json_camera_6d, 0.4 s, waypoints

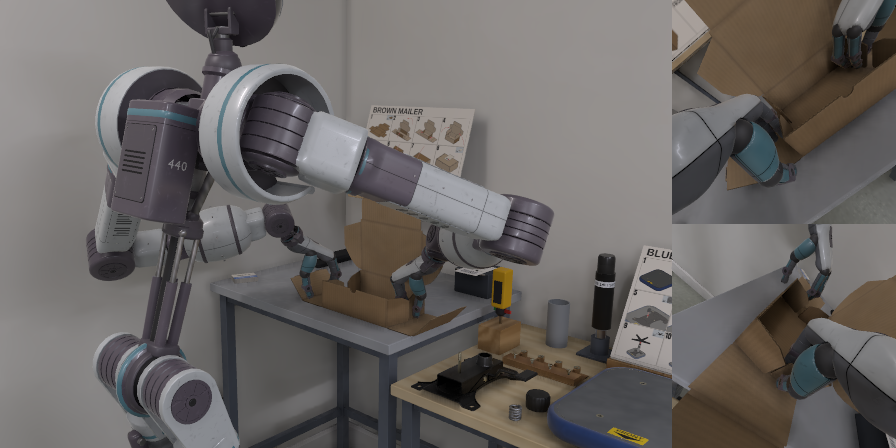R 203 233 1881, 13 93 34, -75 -14 65, 0, tips 20 45 153, 27 62 153, 6 63 153. L -46 187 1991, 3 98 22, -80 15 -58, 53, tips 22 -24 152, 30 -96 154, 6 -99 154. Base. Camera 637, 0 -98 -21
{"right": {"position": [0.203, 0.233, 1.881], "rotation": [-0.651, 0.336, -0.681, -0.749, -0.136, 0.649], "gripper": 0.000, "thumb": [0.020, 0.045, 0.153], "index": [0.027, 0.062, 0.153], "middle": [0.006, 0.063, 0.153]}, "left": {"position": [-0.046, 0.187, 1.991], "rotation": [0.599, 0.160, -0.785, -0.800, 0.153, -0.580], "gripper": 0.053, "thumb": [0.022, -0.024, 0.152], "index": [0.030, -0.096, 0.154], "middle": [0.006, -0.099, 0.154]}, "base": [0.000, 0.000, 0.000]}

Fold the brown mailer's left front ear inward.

{"right": {"position": [0.204, 0.258, 1.883], "rotation": [-0.649, 0.323, -0.689, -0.751, -0.126, 0.649], "gripper": 0.000, "thumb": [0.025, 0.072, 0.143], "index": [0.028, 0.048, 0.147], "middle": [0.006, 0.058, 0.150]}, "left": {"position": [-0.031, 0.187, 1.988], "rotation": [0.596, 0.158, -0.788, -0.803, 0.123, -0.583], "gripper": 0.016, "thumb": [0.023, -0.046, 0.149], "index": [0.029, -0.080, 0.152], "middle": [0.006, -0.086, 0.153]}, "base": [0.000, 0.000, 0.000]}
